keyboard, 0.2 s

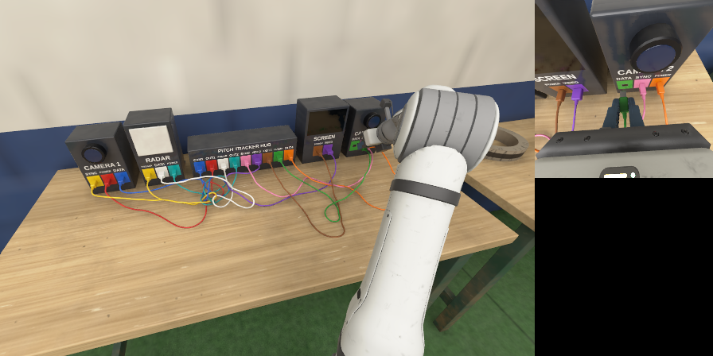R 332 447 759, -17 72 67, 97 0 25, 15. Base. Head -12 38. Camera 530, 0 61 79, 100 0 0

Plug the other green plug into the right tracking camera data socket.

> a1 f15 w8 x15
